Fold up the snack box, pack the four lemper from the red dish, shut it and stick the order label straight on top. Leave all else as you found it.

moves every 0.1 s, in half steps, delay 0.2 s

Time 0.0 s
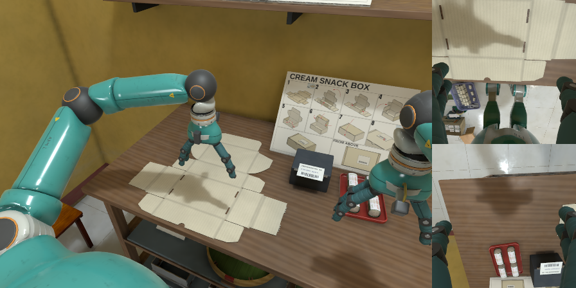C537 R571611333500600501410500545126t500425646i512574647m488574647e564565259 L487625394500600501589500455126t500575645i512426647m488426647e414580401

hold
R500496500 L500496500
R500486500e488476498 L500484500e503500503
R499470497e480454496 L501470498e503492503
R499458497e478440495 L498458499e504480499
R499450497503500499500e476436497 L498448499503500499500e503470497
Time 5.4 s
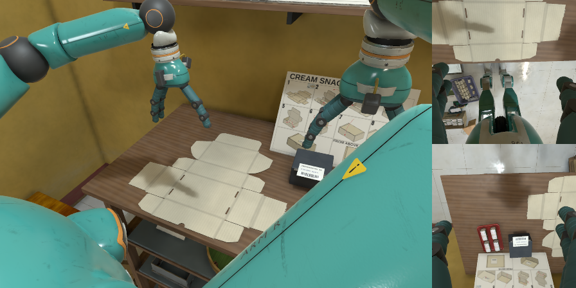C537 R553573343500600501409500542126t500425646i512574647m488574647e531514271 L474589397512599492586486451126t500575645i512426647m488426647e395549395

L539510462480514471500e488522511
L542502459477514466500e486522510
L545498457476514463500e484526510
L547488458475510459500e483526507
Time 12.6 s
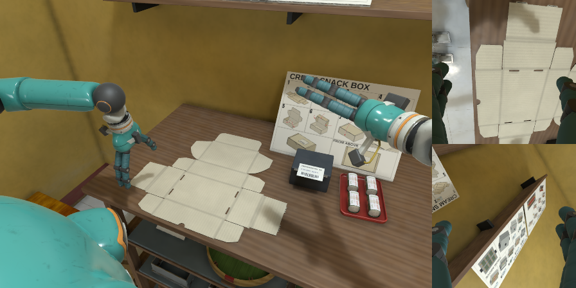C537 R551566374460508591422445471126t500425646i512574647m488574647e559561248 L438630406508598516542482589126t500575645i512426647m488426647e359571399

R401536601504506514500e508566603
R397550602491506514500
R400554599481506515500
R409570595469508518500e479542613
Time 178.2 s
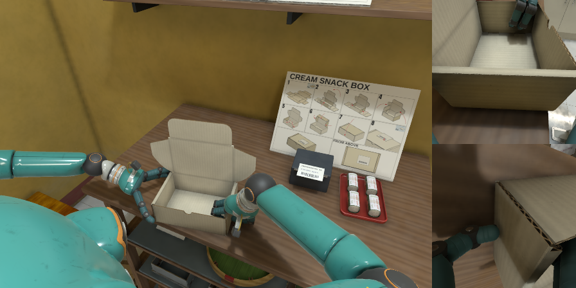C537 R502665381471588538408464513009t500486629i512514630m488512631e552604293 L455658399589540480476507403126t500598630i512398629m488402632e337609382

hold
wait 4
L495496503
L486490504500502500500
L470478508
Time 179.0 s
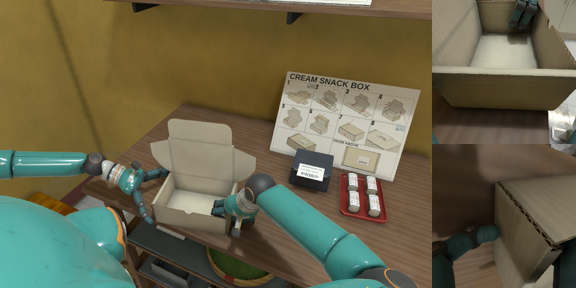C537 R502665381471588538408464513009t500486629i512514630m488512631e552604293 L455658399589541480476507403126t500600628i512400630m488401631e337609382

L454466513500502500500
L438458516
L432456516
L443464514
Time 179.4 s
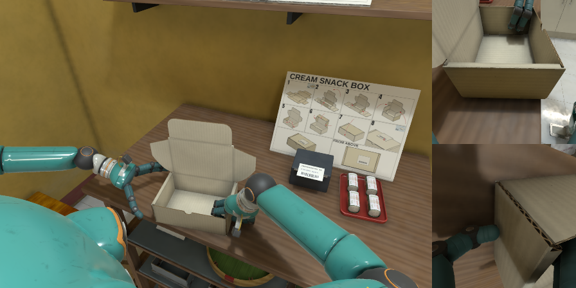C537 R502665381471588538408464513009t500486629i512514630m488512631e552604293 L447652402589541479475507404126t500600628i512400630m488401631e333606381

L462476509
L482488503
hold
hold
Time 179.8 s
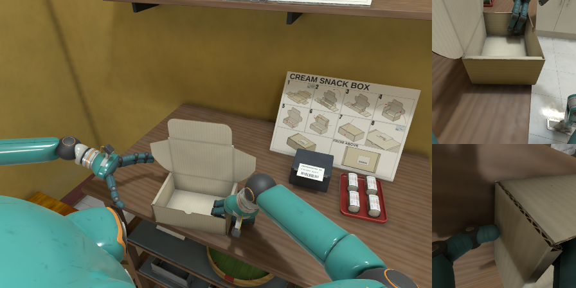C537 R502665381471588538408464513009t500486629i512514630m488512631e552604293 L436646404589541479474507404126t500600628i512400630m488401631e324600378

hold
Lt500499501i500502501m500500501
Lt500494506i500508506m500506505
Lt500485512i500516511m500516511
Lt500479515i500522514m500522514
Lt500481512i500519511m500519511
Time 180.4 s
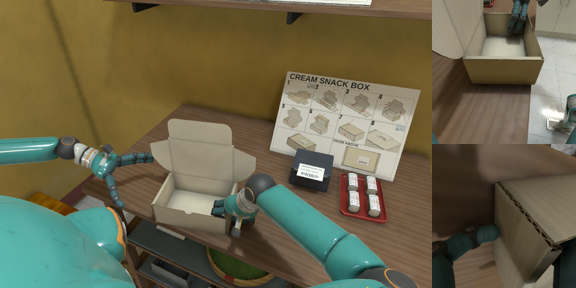C537 R502665381471588538408464513009t500486629i512514630m488512631e552604293 L436646404589541479474507404126t500597631i512404633m488404633e323600378

hold
Li500506503
hold
hold
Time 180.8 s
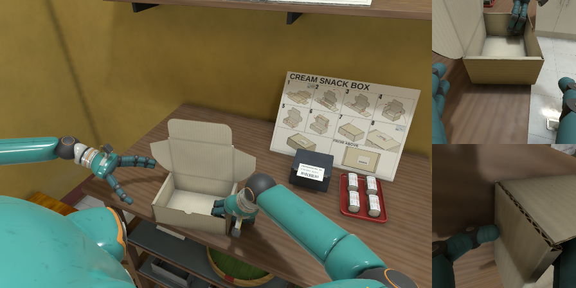C537 R502665381471588538408464513009t500486629i512514630m488512631e552604293 L436646404589541479474507404126t500576645i512424646m488424646e323600378

L498494499506504502500t500495500i500506500m500506500
L498490499512510502500
L497480497520516504500t500496500i500505500m500505500e503472511
L495474494527522506500t500497500i500505500m500505500e502462515
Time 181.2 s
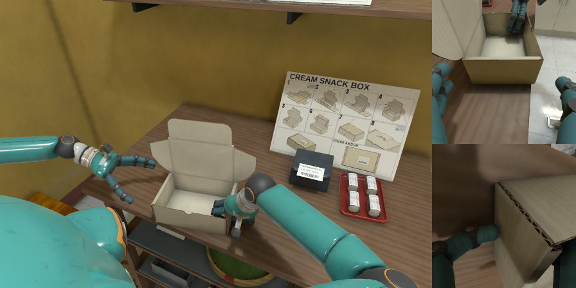C537 R502665381471588538408464513009t500486629i512514630m488512631e552604293 L436645404588542479472509404125t500572646i512429647m488429647e323599378

L494468494531524508500t500496500i500505500m500505500e500458515
L492470491533526508500i500505500m500505500
L492466493536528507500t500497500i500505500m500504500
L492466491535528509500t500497500i500505500m500504500
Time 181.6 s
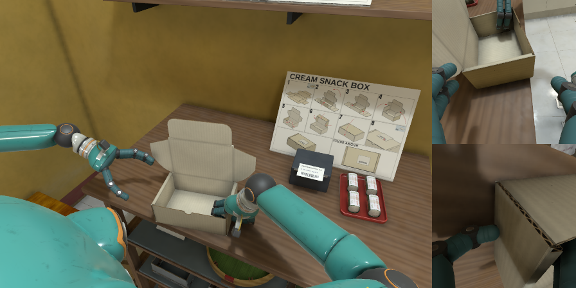C537 R502665381471588538408464513009t500486629i512514630m488512631e552604293 L435639402582551474457526414114t500567646i512436647m488436647e324592381

L495466490535526509500t500497500i500505500m500504500
L494468492533526508500t500496500i500505500m500504500
L494468492533526508500t500496500i500505500m500505500
L494468492533528508500t500496500i500505500m500505500
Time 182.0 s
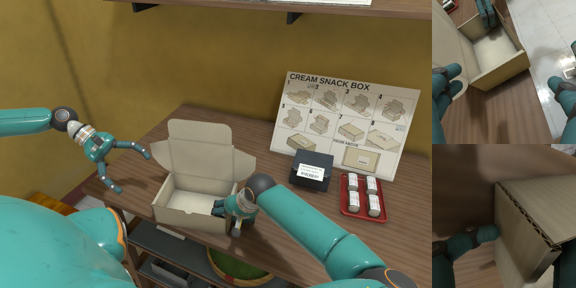C537 R502665381471588538408464513009t500486629i512514630m488512631e552604293 L433632401573563474439543433105t500563646i512442647m488440647e324584382

L503472490533526508500t500497500i500505500m500505500
L517478493531524508500t500497500i500505500m500505500
L538488493527522506500t500496500i500505500m500505500
L556496494525520506500t500496500i500505500m500505500e556500534
